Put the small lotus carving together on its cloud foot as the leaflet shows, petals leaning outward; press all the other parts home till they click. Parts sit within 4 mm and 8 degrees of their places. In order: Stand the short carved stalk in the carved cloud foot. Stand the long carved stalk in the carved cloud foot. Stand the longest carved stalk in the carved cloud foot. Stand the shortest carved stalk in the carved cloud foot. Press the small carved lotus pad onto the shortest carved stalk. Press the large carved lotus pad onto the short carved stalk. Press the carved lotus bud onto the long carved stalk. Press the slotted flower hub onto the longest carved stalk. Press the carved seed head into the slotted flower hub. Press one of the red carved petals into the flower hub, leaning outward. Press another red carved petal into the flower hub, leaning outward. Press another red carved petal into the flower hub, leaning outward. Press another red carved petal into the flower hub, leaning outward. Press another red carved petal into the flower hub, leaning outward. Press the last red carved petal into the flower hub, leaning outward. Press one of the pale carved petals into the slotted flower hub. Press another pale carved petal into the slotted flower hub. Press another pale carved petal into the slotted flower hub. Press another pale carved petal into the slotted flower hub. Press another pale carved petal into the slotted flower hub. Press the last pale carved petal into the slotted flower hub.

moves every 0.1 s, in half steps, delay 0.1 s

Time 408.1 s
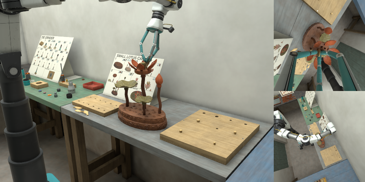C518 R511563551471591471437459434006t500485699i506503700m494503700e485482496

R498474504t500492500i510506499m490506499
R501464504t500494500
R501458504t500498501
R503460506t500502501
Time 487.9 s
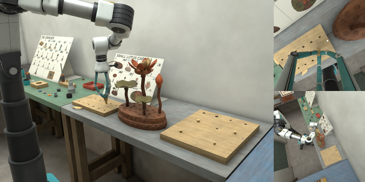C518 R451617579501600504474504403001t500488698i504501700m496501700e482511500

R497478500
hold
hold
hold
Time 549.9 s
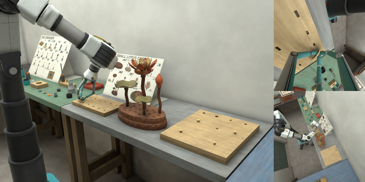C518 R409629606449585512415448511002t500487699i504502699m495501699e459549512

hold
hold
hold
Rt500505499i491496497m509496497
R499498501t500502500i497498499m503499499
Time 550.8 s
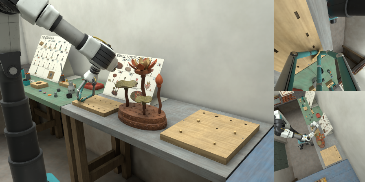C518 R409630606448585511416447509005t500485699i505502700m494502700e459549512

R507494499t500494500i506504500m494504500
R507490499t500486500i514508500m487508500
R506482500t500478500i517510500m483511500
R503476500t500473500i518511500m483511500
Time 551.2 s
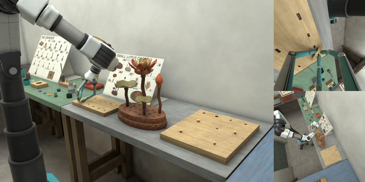C518 R410629606448585511416447509020t500479699i512507700m487506700e460548511

R500474500501498499500t500474500i513508500m487508500
R499476499503494497500t500481500
R496476498507482490500t500489500
R496476501515468484500t500498501
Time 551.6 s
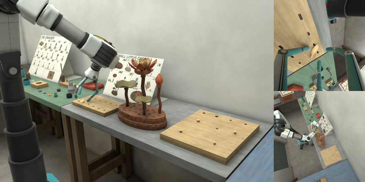C518 R411625606448585512415447508068t500449698i531518700m469518700e461547511

R494480503524450476500t500511501
R494486503531434469500t500515501
R494492503533422465500t500513500
R496494501531418463500t500508500
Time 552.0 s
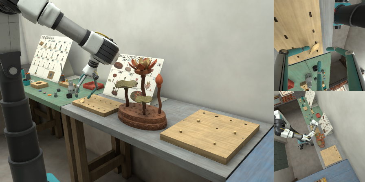C518 R411622606456589510411458482065t500456700i531518700m468518700e463543513

R494496503526416463500
R494496503523414463500
R496496501518412464500
R496496501516410464500
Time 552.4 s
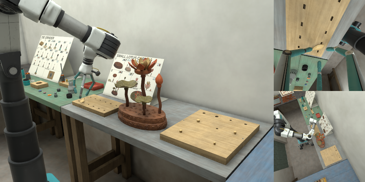C518 R412622606471595508425483437060t500464700i531518700m468518700e465538518

R494498503511410465500
R494498503509412465500
R494502503504416469500
R496504501503426473500
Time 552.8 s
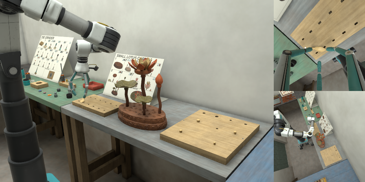C518 R412622606487599505464501407060t500464700i531518700m468518700e465533527

R497508500501444480500
R497510500499464487500
R497508500499482493500
hold
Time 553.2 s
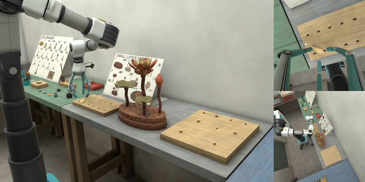C518 R413624606498600504499504400060t500464700i531518700m468518700e464529533

hold
hold
R496508498500504500500
R496516498500506500500
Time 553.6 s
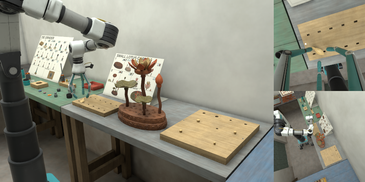C518 R413624606500600504501504400060t500464700i531518700m468518700e463529533

R494522497500508500500
R493524498499508499500
R494524500
R497522500501504499500
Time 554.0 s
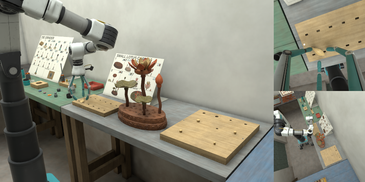C518 R412628606500600503497503400060t500464700i531518700m468518700e462532534

R497518500
R499512499
R497506500500500500500
hold
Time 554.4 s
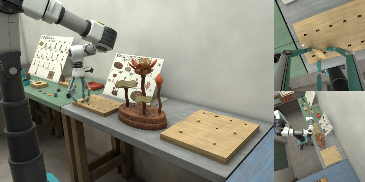C518 R412631606500600504496504400060t500464700i531518700m468518700e462533533

hold
R497500500
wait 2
Ri496498501m504498501
Ri497498502m503498502
Ri497498502m503498502
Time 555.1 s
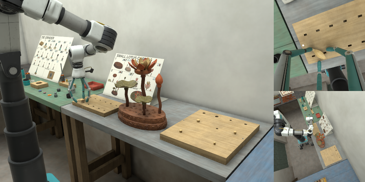C518 R412631606500600504497504400057t500464700i530517701m470517700e461533533

Ri495497501m504498501
Ri494497500m506497500
Ri493496500m506497500
Ri493496500m506497500
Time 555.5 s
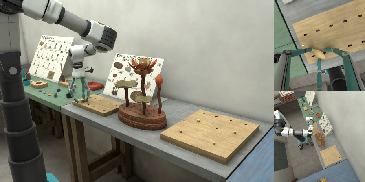C518 R412631606500600504497504400048t500464700i524514702m476514702e461533533

Ri494496499m506496499
Ri493496499m506496499
Ri493496499m506496499
Ri494497499m506497500
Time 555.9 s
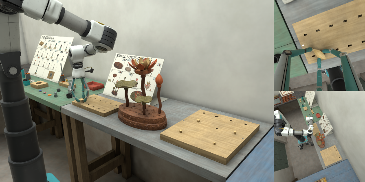C518 R412631606500600504497504400036t500464700i516509701m483510701e461533533

Ri494497499m506497500
Ri494496499m506497499
Ri494497499m506496499
Rm505497499
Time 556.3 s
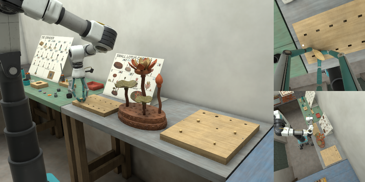C518 R412631606500600504497504400025t500463700i508505700m490506700e461533533

R497498500
R499496501
hold
R499496501
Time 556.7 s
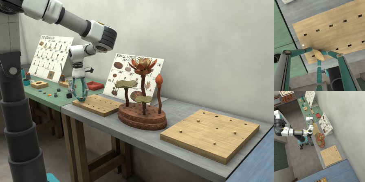C518 R412631606500600504497504400021t500464700i506504700m494503700e461533533

hold
R497498500
hold
hold
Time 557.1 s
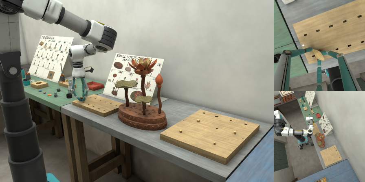C518 R412630606500600504497504400021t500464700i506504700m494503700e462533533

R497492503
R497486506
R498476510
R498470513
R498468521
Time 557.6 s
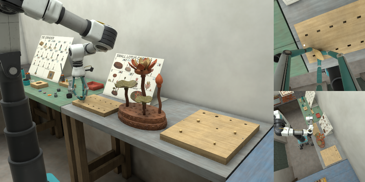C518 R412629607500600504497504400021t500464700i506504700m494503700e462532534

R497468527
R499472531
R499476531
R498484524
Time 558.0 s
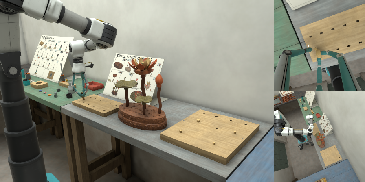C518 R413624610500600504497504400021t500464700i506504700m494503700e461530536

hold
hold
R499498501
hold
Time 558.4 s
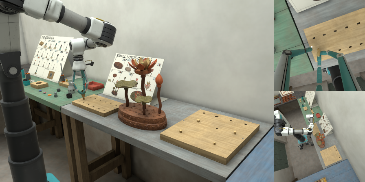C518 R413622613500600504497504400021t500464700i506504700m494503700e461529538

hold
hold
R497498500t500503500i497498500m503498500
R499496499t500505500i496497500m504498500
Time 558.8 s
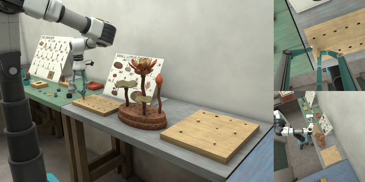C518 R413622613500600504497504400020t500464700i506504700m494503700e461529538

Rt500505500
Rt500505500
R497498500t500505500
Rt500505500
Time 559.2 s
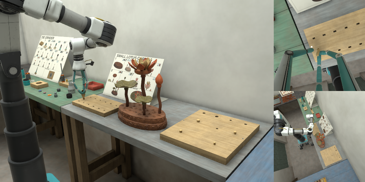C518 R413621613500600504497504400014t500470700i505502701m495502701e461528538

Rt500505500
Rt500505500
Rt500505500
Rt500505500
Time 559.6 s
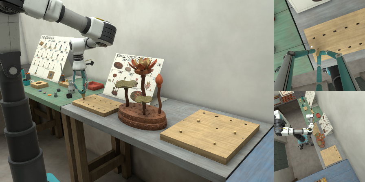C518 R413621613500600504497504400009t500478700i505502701m495502701e461528538

Rt500505500
Rt500505500
Rt500505500
Rt500505500
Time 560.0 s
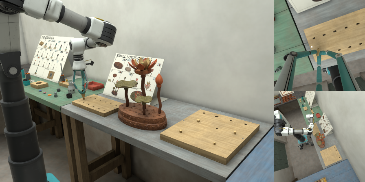C518 R413621613500600504497504400005t500484700i505502701m495502701e461528538

Rt500502499i495498498m505498498
Rt500506497i489494495m511494495
Rt500511496i483491492m518491492
Rt500513495i480489490m520490490
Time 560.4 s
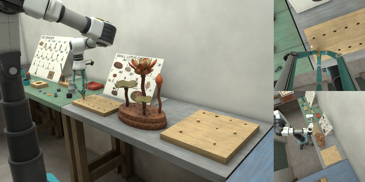C518 R413621613500600504497504400003t500486699i504501700m495501700e461528538

hold
hold
hold
R497492500m519490491
R497484500
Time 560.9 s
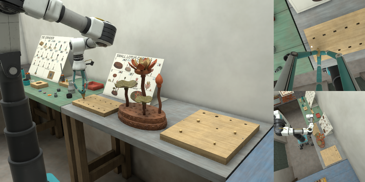C518 R413621613500600504497504400001t500487698i504501700m496501700e461528538

R497474500
R497468500
R497466500
R497468500
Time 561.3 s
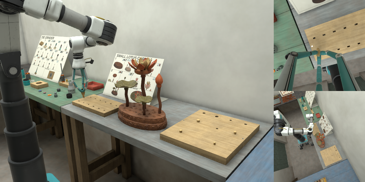C518 R413618613500600504497504400001t500487698i504501700m496501700e462527538

R497476500
hold
hold
hold
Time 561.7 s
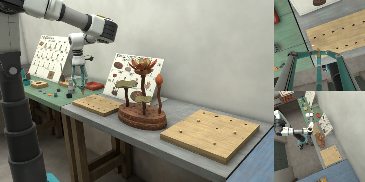C518 R413614613500600504497504400001t500487698i504501700m496501700e463525539

hold
R503490497500496500500
R510478491500490497500
R528456474502476496500
R547436457503460494500
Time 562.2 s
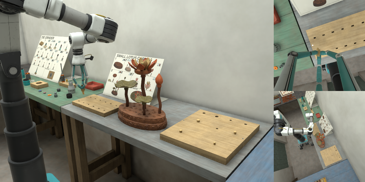C518 R413612613500600504498504400001t500487698i504501700m496501700e463524538

R568418438505442490500
R584408423505430487500
R591402416503422486500
R594400413502420485500e566406388
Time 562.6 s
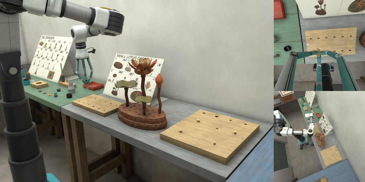C518 R426599603504600508532506405001t500487698i504501700m496501700e476511524

R596400412501420483500
R596402412499420482500
R596402412498420483500
R594402413497418481500
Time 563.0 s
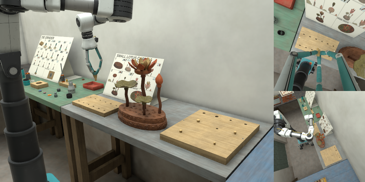C518 R440585590509599512566503425001t500487698i504501700m496501700e483500509

R596400415495418480500
R596400415497418479500
R597400413495420477500
R596402412494420476500
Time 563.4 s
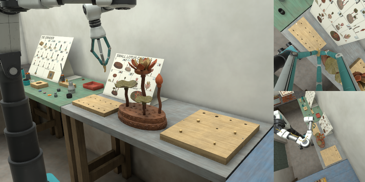C518 R457569576513598516592494462001t500487698i504501700m496501700e486488486

R594402413493420474500
R596402415493420474500e461466357
R596402415490420474500
R597406413490420474500
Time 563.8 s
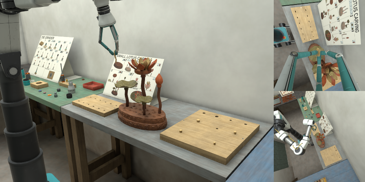C518 R473553562518596521598480506001t500487698i504501700m496501700e482482462

R597426411490420471500
R596450412489422470500
R584492423490432474500
R566530439491446478500
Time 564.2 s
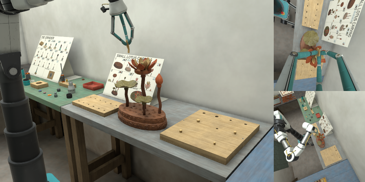C518 R490540548523594525581468549001t500487698i504501700m496501700e473481442

R543558464494464484500
R521570481
R506568492
R499560499
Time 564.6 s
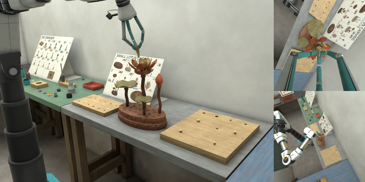C518 R499547540525593527563463568001t500487698i504501700m496501700e468484433

R497546500
R496532501
R497518500
hold
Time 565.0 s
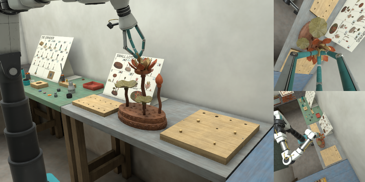C518 R500556540526593527562462569001t500487698i504501700m496501700e468486433

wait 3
R496498501
hold
R494498503
hold
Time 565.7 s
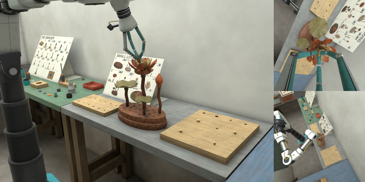C518 R500557540526593527562462568001t500487698i504501700m496501700e467486433

hold
hold
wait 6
R496502498
R494506497
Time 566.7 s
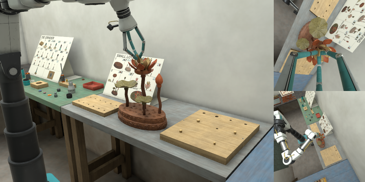C518 R500557540526593527562462568001t500487698i504501700m496501700e468486433

R493510495
R493510495
R496510498
R500510500
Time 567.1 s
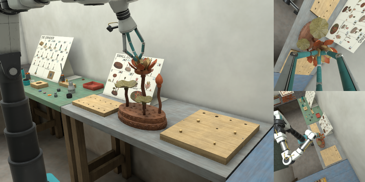C518 R499558539526593527562463568001t500487698i504501700m496501700e467486432

R501510501
R503508503
R501510501
R499510501
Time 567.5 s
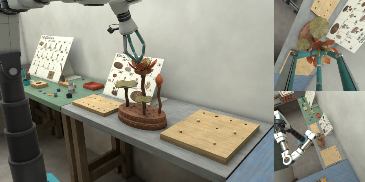C518 R500560540526593527562462568001t500487698i504501700m496501700e467487432

R497512503
R496512501
R496510501
hold
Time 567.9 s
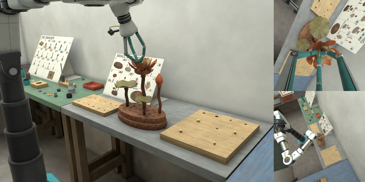C518 R500562540526593527562463569001t500487698i504501700m496501700e468487433

hold
R497498500
hold
hold
hold
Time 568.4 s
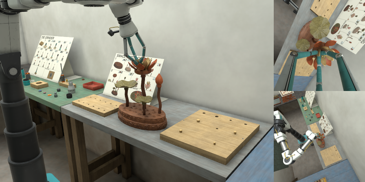C518 R500563540526593527562462568001t500487698i504501700m496501700e468487433

Rt500510497i483491492m516492492
R496496501t500504499i493496497m507496497
Rt500499500i501500500m499500500
R496496501t500499500i501500500m499500500
R497494500t500499500i501501500m499501500
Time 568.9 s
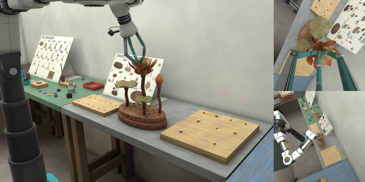C518 R500563540526593527562462568003t500486698i505502700m495502700e468487433

R496492498t500498500i502501500m499501500
R494482497t500496500i503502500m497502500
R493474498
R492464497i506503499m494504499
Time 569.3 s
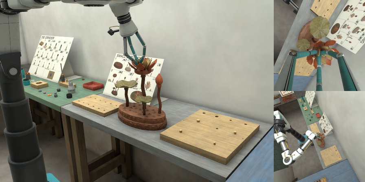C518 R500561539526593527562462568010t500482699i508504700m492503700e467487432

R492460497i506504499m494504499
R490460495t500501501
R492464497t500503501i502502500m498502500
R494472497
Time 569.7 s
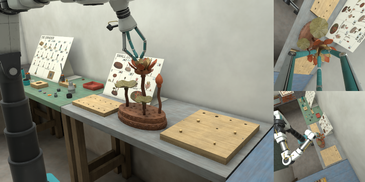C518 R499556539526593527562462568020t500481699i513507699m487507699e467486432

R496480498t500502500
Rt500501500
hold
hold
